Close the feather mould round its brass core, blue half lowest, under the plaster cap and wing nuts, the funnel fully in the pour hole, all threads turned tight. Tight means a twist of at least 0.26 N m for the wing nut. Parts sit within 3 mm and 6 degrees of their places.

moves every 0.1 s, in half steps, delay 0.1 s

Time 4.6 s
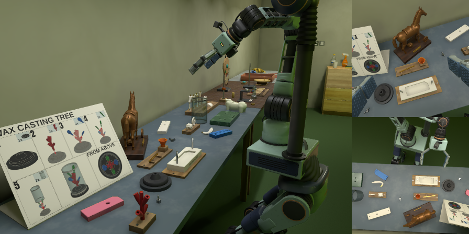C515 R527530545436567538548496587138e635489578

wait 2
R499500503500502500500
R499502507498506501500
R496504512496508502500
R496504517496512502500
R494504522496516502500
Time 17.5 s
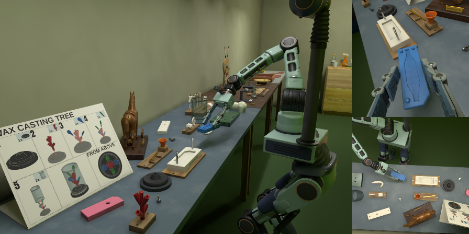C515 R545604603449562441424500565048e655514655

R443480411500484500500
R443482411500486500500e413498499
R443486411499486503500e410504498
R443492411499486503500e406506492
R443498409500486500500
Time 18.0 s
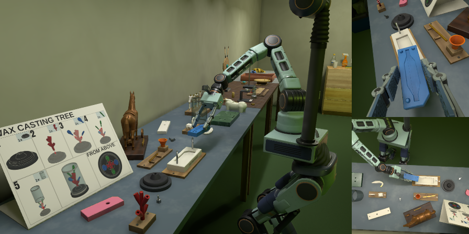C515 R529600578458562434415500553048e629513653

R443500409500484500500
R443500411499486503500
R448508417499488503500
R455520428500490500500
R469530457
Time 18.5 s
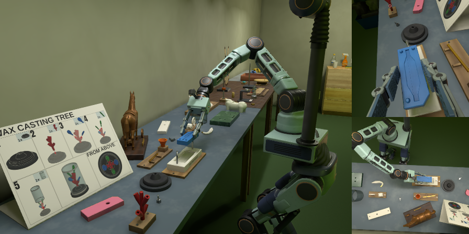C515 R516602555468562429409501541048e604516645

R487532484501502502500
R496520500
hold
hold
hold
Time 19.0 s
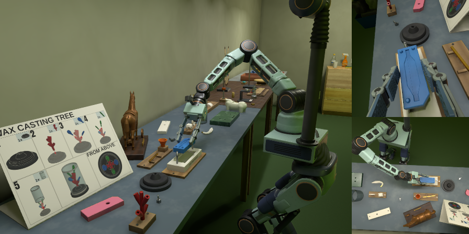C515 R514606552467562429409500542048e600518645

hold
hold
R501498502
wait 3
R503518503
R507536506497500499500
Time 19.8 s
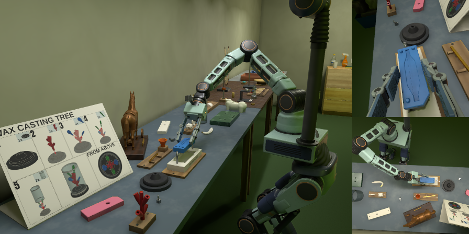C515 R514607553467562429409500542048e599519645

R509542505
R507538506
R503528503
R501522502
R500518500
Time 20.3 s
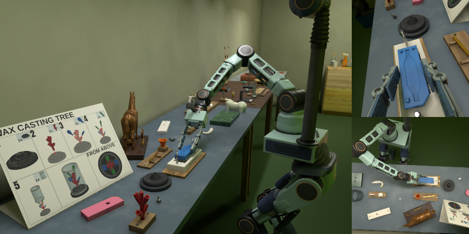C515 R515616554467562428409501542048e597526649

R500516500
R500512500
hold
hold
R500498500
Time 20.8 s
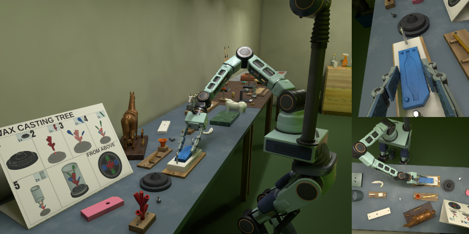C515 R515617554467561428409500542048e596527650

R500480500e509486496
R500460500e517476493
R501450502e523470493
R500456500498500501500e519476494
R500464500e516484496
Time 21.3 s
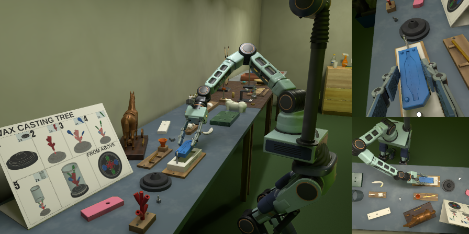C515 R515609554467562429409501542048e600521648

R500480500e508492499
R500492500498500501500e503498501
hold
hold
R500518500495500504500
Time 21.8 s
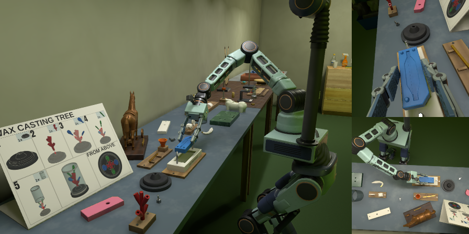C515 R515606554467561428409501542048e601520648

R501538502492498506500
R499546503490498506500
R501542502493500503500
R503532501496500502500
R501522502
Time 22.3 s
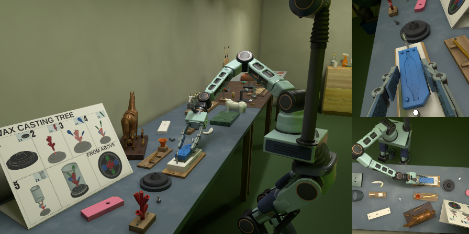C515 R515616554465554424409500541048e598534656

R500516500
R500516500
R501514502
hold
hold
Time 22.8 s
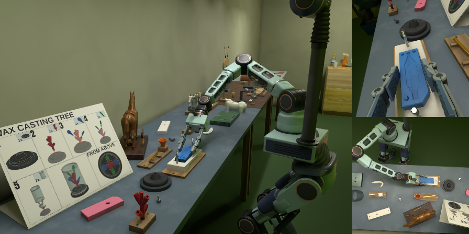C515 R515618554465553423409499541048e598537657

R500498500
R500480500
R500460500500500500500
R500450500
R500454500499500503500
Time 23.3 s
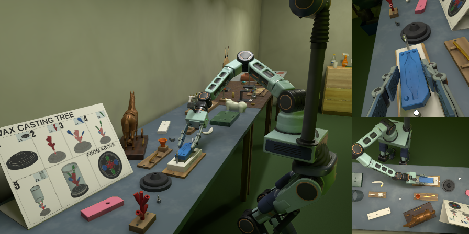C515 R515611554465554424409499541048e600531655

R502464499
R500480500
hold
hold
hold
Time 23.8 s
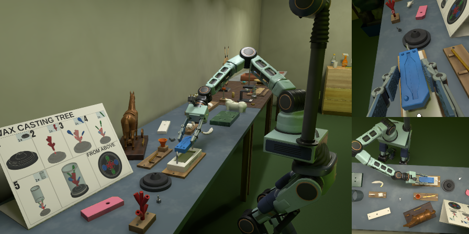C515 R515606554465554423409499541048e602528655

R503518501494500502500
R503536503491500504500
R502544504488500503500
R503542501492500501500
R501532502
